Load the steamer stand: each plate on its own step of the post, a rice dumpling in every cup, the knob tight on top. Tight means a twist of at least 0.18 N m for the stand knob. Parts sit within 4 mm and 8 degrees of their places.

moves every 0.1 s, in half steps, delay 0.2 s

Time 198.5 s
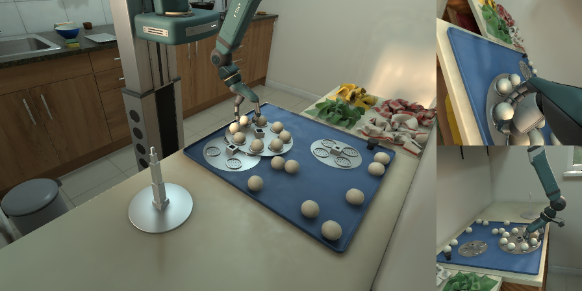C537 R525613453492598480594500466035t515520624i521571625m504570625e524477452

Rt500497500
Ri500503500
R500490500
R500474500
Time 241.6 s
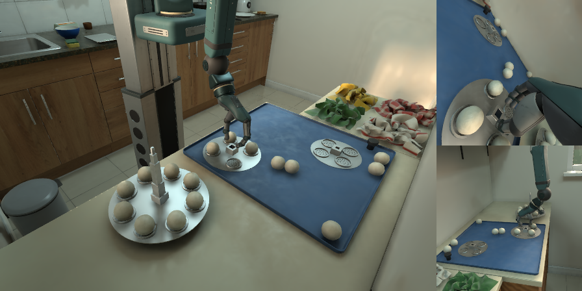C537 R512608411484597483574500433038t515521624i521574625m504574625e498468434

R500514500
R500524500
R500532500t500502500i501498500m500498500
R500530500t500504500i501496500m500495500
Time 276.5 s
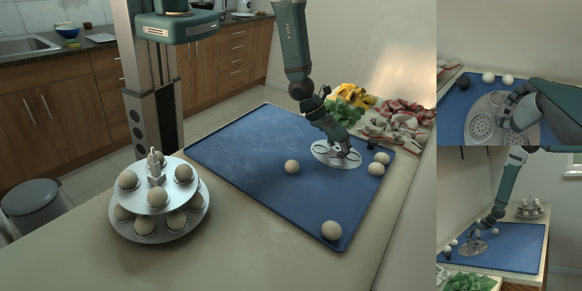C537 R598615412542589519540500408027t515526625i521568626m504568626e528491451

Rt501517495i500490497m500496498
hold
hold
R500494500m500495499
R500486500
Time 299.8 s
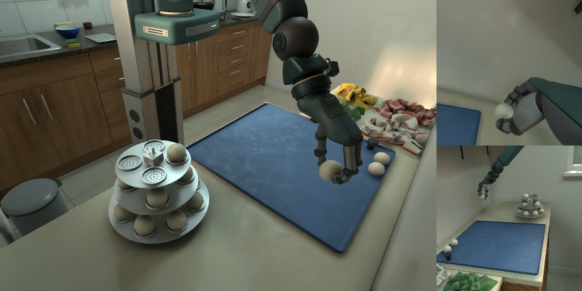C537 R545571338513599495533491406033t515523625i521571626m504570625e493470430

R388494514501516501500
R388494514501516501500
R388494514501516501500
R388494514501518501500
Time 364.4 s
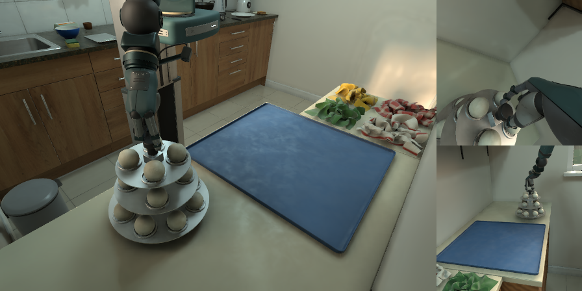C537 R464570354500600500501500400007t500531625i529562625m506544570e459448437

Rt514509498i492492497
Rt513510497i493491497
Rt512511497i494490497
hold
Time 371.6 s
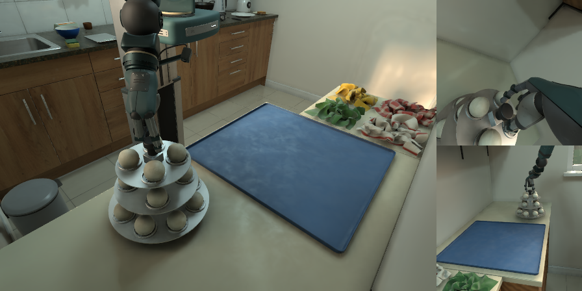C537 R464571354500600500501500400009t495530624i533564625m506544570e459448437

Rt511507501i494491498
Rt510506500i494492498
Rt511506499i494493497
Rt512506499i493493497
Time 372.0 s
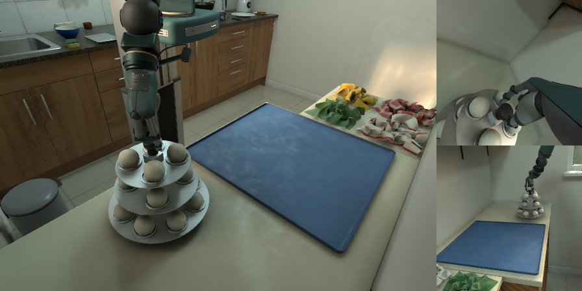C537 R464571354500600500501500400005t499532625i531561625m506544570e459448437

Rt513507498i492493496
Rt513508498i491492497
Rt513509497i492492497
Rt512511497i493490497
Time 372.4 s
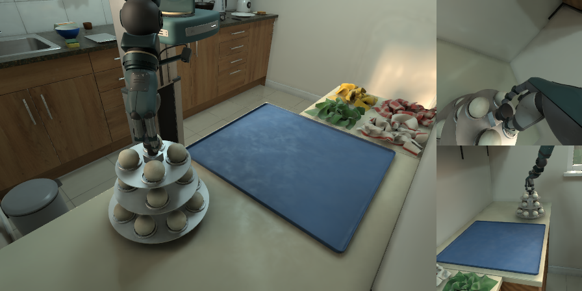C537 R464571354500600500501500400012t504528625i524566625m506544570e460448437

Rt511512497
Rt505500500i497501500
Rt502497500i498504500
Rt501496500i500505500
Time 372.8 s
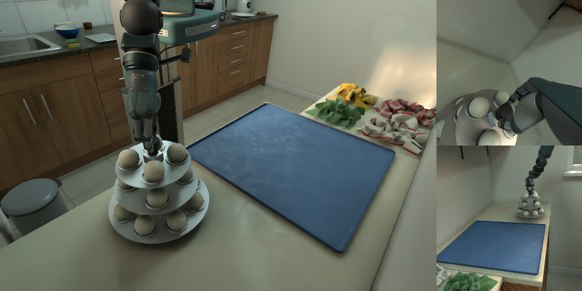C537 R464571354500600500501500400016t513525625i516568625m506544570e459448437

Rt497497500i504503500
Rt490500500i511499500
Rt483505500i515494500
Rt484509499i515491500
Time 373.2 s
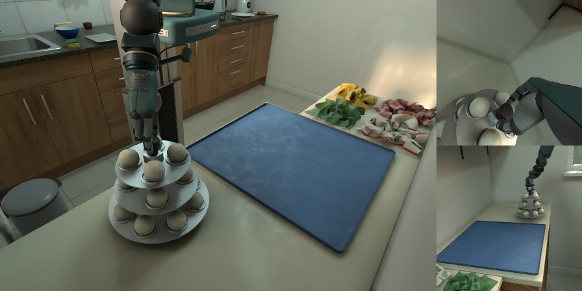C537 R464571354500600500501500400022t511522625i520573625m506544570e459448437

Rt491510499i508491499
Rt501511499i500490498
Rt508512500i494488498
Rt510512499i493489497
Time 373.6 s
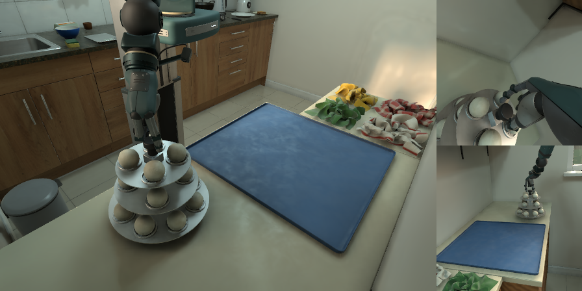C537 R464571354500600500501500400007t496531624i533562625m506544570e459448437

Rt510507500i494492498
Rt511506500i494493497
Rt512506499i493493497
Rt513506499i493493497
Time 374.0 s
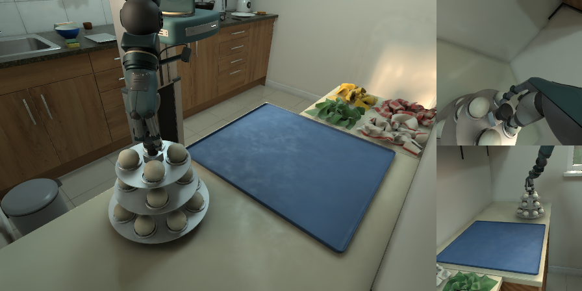C537 R464571354500600500501500400006t499532625i530562625m506544570e459448437

Rt514507498i492493497
Rt514509498i492492497
Rt513510497i492491497
Rt511511497i494490497
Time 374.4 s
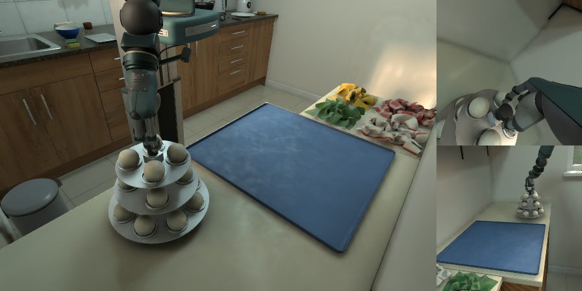C537 R464571354500600500501500400013t506527625i523566625m506544570e459448437

Rt509512497i496489497
Rt503498500i498502500
Rt501496500i499505500
Rt498496500i502505500
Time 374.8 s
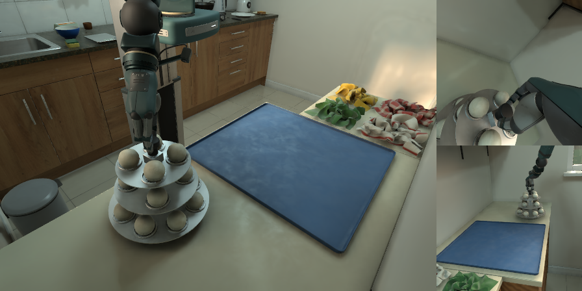C537 R464571354500600500501500400016t514525625i515568625m506544570e459448437

Rt493498500i508502500
Rt486503500i514497500
Rt483508500i516492500
Rt487510499i511490499
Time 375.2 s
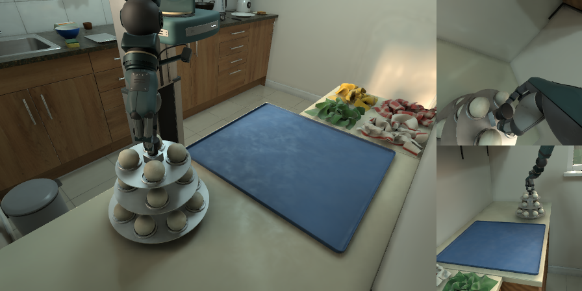C537 R464571354500600500501500400021t507522625i522572625m506544570e459448437

Rt497511499i503490499
Rt506512500i496489498
Rt510512499i493488497
Rt511507500i494492498
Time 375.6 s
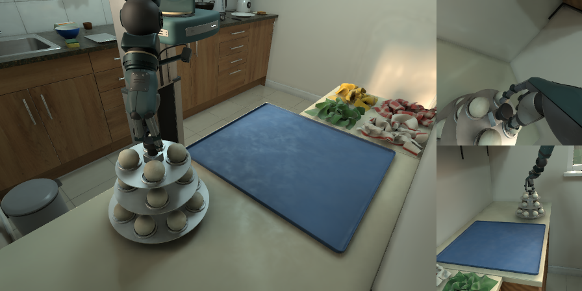C537 R464571354500600500501500400005t497533624i532561625m506544570e459448437

hold
Rt511506500i493493498
Rt512506499i493493497
Rt513507498i492493496
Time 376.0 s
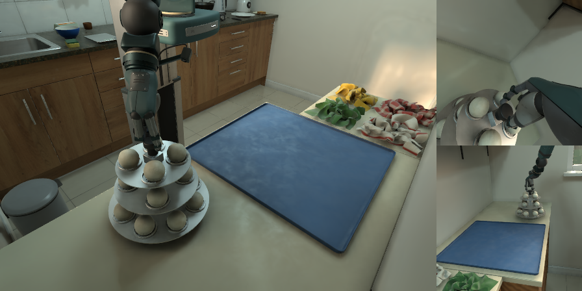C537 R464571354500600500501500400006t500532625i529562625m506544570e459448437

Rt514508497i492492496
Rt513509497i492491497
Rt512511497i493490497
Rt510512497
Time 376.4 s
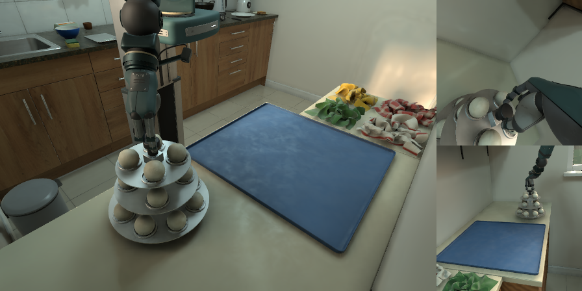C537 R464571354500600500501500400014t508526625i521567625m506544570e459448437

Rt504499500i497501500
Rt502496500i499504500
Rt500496500i500505500
Rt495498500i505503500
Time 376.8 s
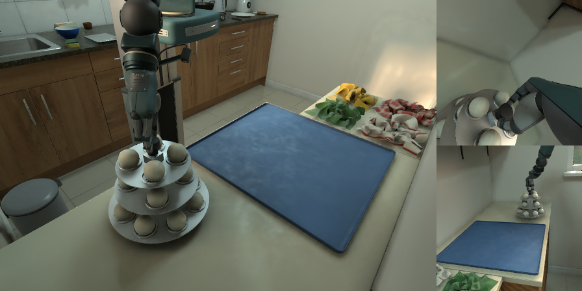C537 R464571354500600500501500400018t513524625i515570625m506544570e459448437

Rt488501500i512499500
Rt483506500i516493500
Rt485509499i515491500
Rt493510499i507491499
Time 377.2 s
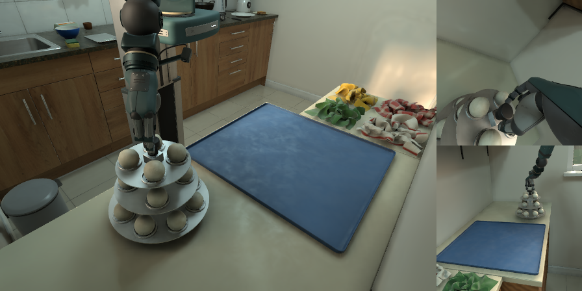C537 R464571354500600500501500400019t503523625i526571625m506544570e459448437

Rt503512499i498490498
Rt509513500i493488497
Rt511508501
Rt510506500i494492498
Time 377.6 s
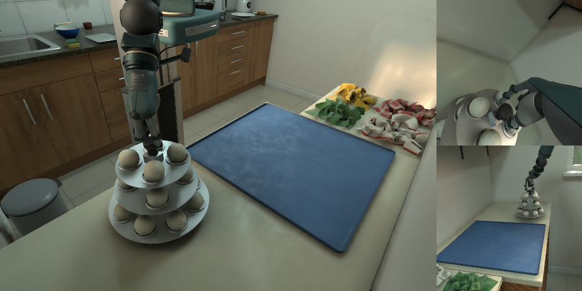C537 R464571354500600500501500400004t497533624i531561624m506544570e459448437

Rt511506500i494493498
Rt512506499i493493497
Rt512507498i492493497
Rt513508498i492493497
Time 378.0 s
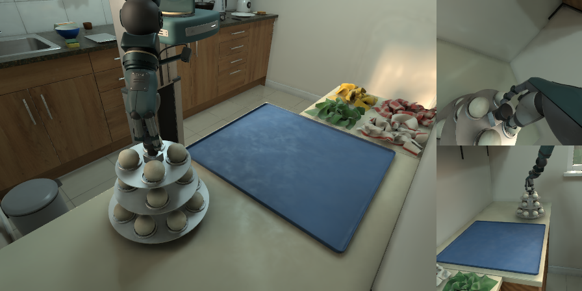C537 R464571354500600500501500400008t500531625i528563625m506544570e460448437

Rt513509497i492492497
Rt513510497i494490497
Ri495489497
Rt505499500i496501500
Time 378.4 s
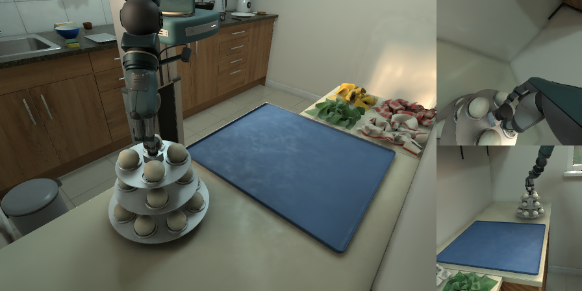C537 R464571354500600500501500400015t509526625i519567625m506544570e459448437

Rt503497500i498503500
Rt502496500i500505500
Rt498497500i503503500
Rt491500500i509500500
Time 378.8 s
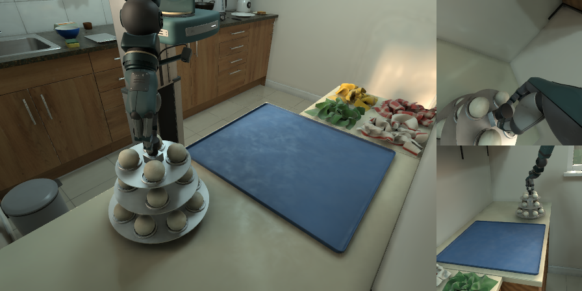C537 R464571354500600500501500400019t514523625i515571625m506544570e460448437

Rt484505500i514495500
R500500500t483509499i516492499
Rt489509499i510491499
Rt499511500i502491499
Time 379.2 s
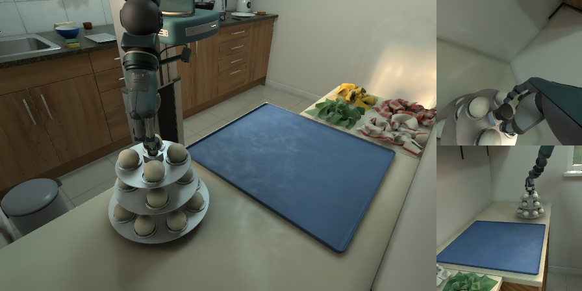C537 R464571354500600500501500400016t500525625i529568625m506544570e459448437

Rt508512500i495489498
Rt510512499i492488497
Rt510507500i494492498
Rt510506500
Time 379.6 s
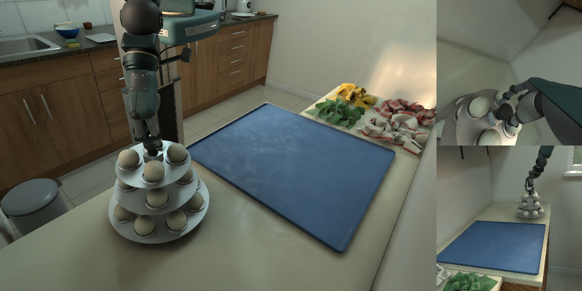C537 R464571355500600500501500400004t498534624i531561625m506544570e459448437

hold
Rt510507500i495492498
Rt510507499i494492497
Rt511507499i494493497
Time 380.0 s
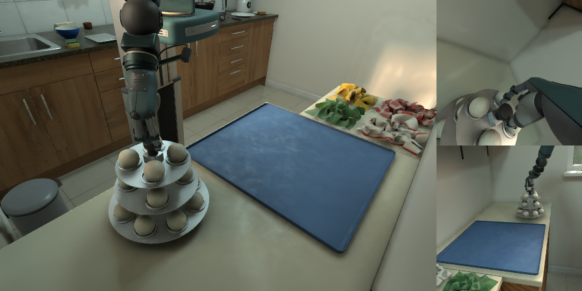C537 R464571354500600500501500400006t499532625i530562625m506544570e460448437

hold
Rt510508499i495492497
Rt510509499
Rt500499500i500502500
